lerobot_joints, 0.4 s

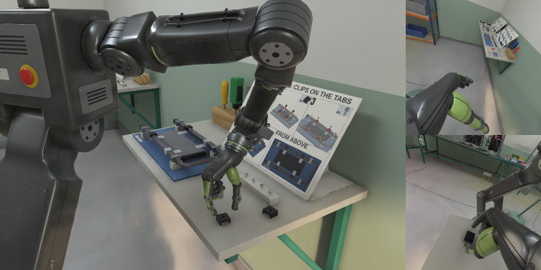R joints 41 102 -91 121 101 -74 -114, 60 -432 39, -25 -23 -94, -67 74 -1, 24, tips 15 20 125, 16 74 125, 6 43 74, -10 41 66, -21 40 59. L joints -36 62 83 125 80 -91 89, 331 480 368, 57 -50 -64, -45 -85 26, 96, tips 15 12 123, 21 -106 124, 4 -106 125, -13 -107 122, -28 -104 102. Torso joints 464. Base. Camera -515 -598 467, 87 33 -37, 36 -93 0
{"right_j1.pos": 40.7, "right_j2.pos": 101.9, "right_j3.pos": -91.4, "right_j4.pos": 121.4, "right_j5.pos": 100.5, "right_j6.pos": -73.9, "right_j7.pos": -114.1, "right_grip.pos": 25, "right_thumb_x.pos": 14.9, "right_thumb_y.pos": 19.7, "right_thumb_z.pos": 124.5, "right_index_x.pos": 15.6, "right_index_y.pos": 73.7, "right_index_z.pos": 125.4, "right_middle_x.pos": 6.4, "right_middle_y.pos": 43.2, "right_middle_z.pos": 74.3, "right_ring_x.pos": -9.9, "right_ring_y.pos": 40.5, "right_ring_z.pos": 66.1, "right_little_x.pos": -21.0, "right_little_y.pos": 39.5, "right_little_z.pos": 59.3, "left_j1.pos": -36.2, "left_j2.pos": 62.2, "left_j3.pos": 82.8, "left_j4.pos": 125.0, "left_j5.pos": 80.4, "left_j6.pos": -91.3, "left_j7.pos": 89.2, "left_grip.pos": 100, "left_thumb_x.pos": 15.0, "left_thumb_y.pos": 12.0, "left_thumb_z.pos": 123.1, "left_index_x.pos": 21.1, "left_index_y.pos": -105.6, "left_index_z.pos": 124.2, "left_middle_x.pos": 4.0, "left_middle_y.pos": -106.2, "left_middle_z.pos": 125.3, "left_ring_x.pos": -12.6, "left_ring_y.pos": -106.9, "left_ring_z.pos": 121.5, "left_little_x.pos": -28.2, "left_little_y.pos": -104.4, "left_little_z.pos": 102.2, "t1.pos": 464.0, "forward.pos": 0.0, "left.pos": 0.0, "turn_left.pos": 0.0}

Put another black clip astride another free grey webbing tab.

{"right_j1.pos": 39.7, "right_j2.pos": 99.8, "right_j3.pos": -92.9, "right_j4.pos": 119.4, "right_j5.pos": 100.6, "right_j6.pos": -70.9, "right_j7.pos": -114.5, "right_grip.pos": 25, "right_thumb_x.pos": 14.7, "right_thumb_y.pos": 19.8, "right_thumb_z.pos": 124.5, "right_index_x.pos": 15.5, "right_index_y.pos": 73.6, "right_index_z.pos": 125.4, "right_middle_x.pos": 6.4, "right_middle_y.pos": 43.3, "right_middle_z.pos": 73.7, "right_ring_x.pos": -9.9, "right_ring_y.pos": 40.6, "right_ring_z.pos": 65.3, "right_little_x.pos": -20.8, "right_little_y.pos": 39.6, "right_little_z.pos": 59.5, "left_j1.pos": -36.2, "left_j2.pos": 62.2, "left_j3.pos": 82.8, "left_j4.pos": 125.0, "left_j5.pos": 80.4, "left_j6.pos": -91.3, "left_j7.pos": 89.2, "left_grip.pos": 100, "left_thumb_x.pos": 15.0, "left_thumb_y.pos": 12.0, "left_thumb_z.pos": 123.1, "left_index_x.pos": 21.1, "left_index_y.pos": -105.6, "left_index_z.pos": 124.2, "left_middle_x.pos": 4.0, "left_middle_y.pos": -106.2, "left_middle_z.pos": 125.3, "left_ring_x.pos": -12.6, "left_ring_y.pos": -106.9, "left_ring_z.pos": 121.5, "left_little_x.pos": -28.2, "left_little_y.pos": -104.4, "left_little_z.pos": 102.2, "t1.pos": 464.0, "forward.pos": -0.1, "left.pos": 0.0, "turn_left.pos": 0.0}
